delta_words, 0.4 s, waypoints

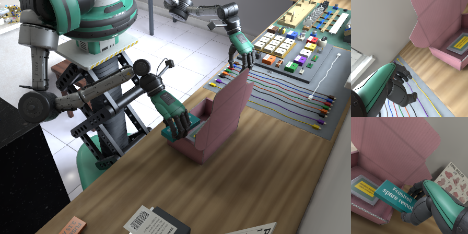R 16 650 670, 8 99 -7, 76 -11 -64, 47, tips 14 13 124, 21 75 126, 4 75 125, -13 75 121, -27 72 109. L 260 631 1005, -1 100 0, -63 0 78, 39, tips 15 -20 124, 21 -74 125, 4 -74 125, -13 -75 121, -28 -77 110. Base. Camera 1535, 1 67 75, 100 -2 0

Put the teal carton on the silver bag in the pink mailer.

R right 66 down 19 away 73 ccw 1 close 15t500513498i501494499m500496499r500500501l500500500 L right 0 tipaway 0 open 1t500500500i500500500m500500500r500499500l500500500 B500500500
